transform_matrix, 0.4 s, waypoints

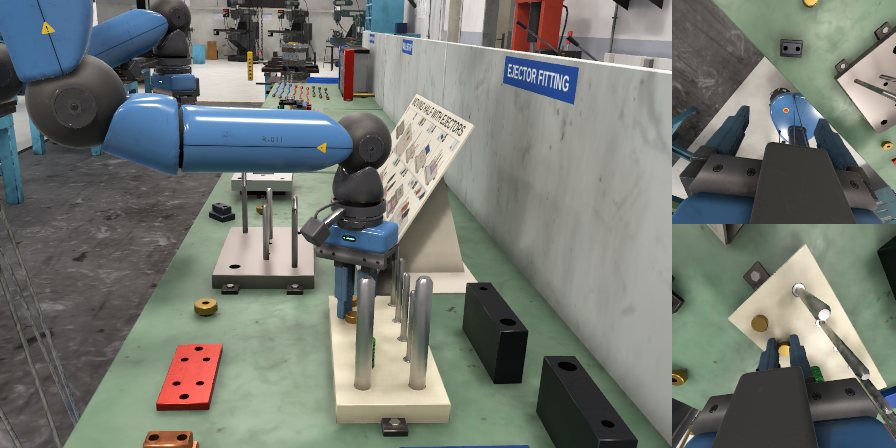R 439 -340 39, 0 0 -100, 45 -89 0, 19. L 440 223 182, 0 0 -100, 0 -100 0, 94. Base. Camera -37 -916 398, 58 76 -31, 80 -60 2
right matrix: 0.895 0.447 0.001 0.439 0.447 -0.895 0.001 -0.340 0.002 0.000 -1.000 0.039; gripper: 0.019
left matrix: 1.000 0.000 0.000 0.440 0.000 -1.000 0.000 0.223 0.000 0.000 -1.000 0.182; gripper: 0.094
base: 0.000 0.000 0.000

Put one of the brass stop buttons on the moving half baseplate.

right matrix: 0.895 0.446 0.003 0.439 0.446 -0.895 0.000 -0.340 0.003 0.002 -1.000 0.047; gripper: 0.000
left matrix: 1.000 0.000 0.000 0.440 0.000 -1.000 0.000 0.222 0.000 0.000 -1.000 0.181
base: 0.000 0.000 0.001
